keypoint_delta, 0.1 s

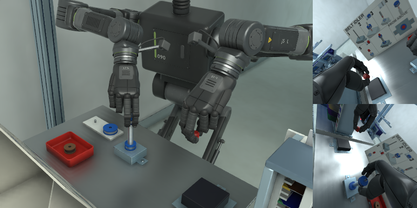R -44 466 745, 0 100 -4, 7 -4 -100, 36, tips 15 21 124, 24 72 125, 6 72 125, -10 41 60, -22 41 55. L 103 405 595, 0 100 0, 66 0 75, 9, tips 14 -34 124, 24 -59 125, 6 -59 125, -10 -43 56, -22 -42 51. Camera 588, 2 49 87, 100 -5 0

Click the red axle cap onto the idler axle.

R500488500500500505501499496t500499500i500500500m501501500r500499505l501498504 L500500500494500493506500507t499492498i499504499m500504498r500500500l501500500
